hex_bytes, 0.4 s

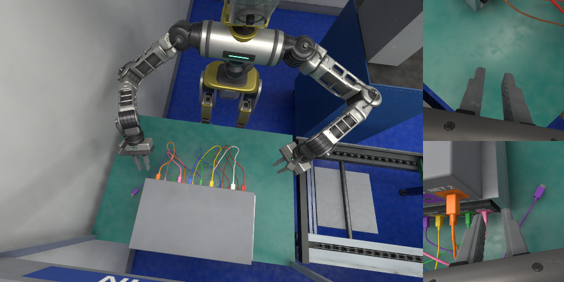R -239 781 177, 11 78 -62, -99 13 -1, 22. L 305 780 180, -31 94 -15, -45 0 89, 22. Base. Camera 971, 4 94 35, 100 -4 0

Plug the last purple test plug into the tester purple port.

7D0AAB78D6EA8F7732CD3800800800800800800CD3800800800
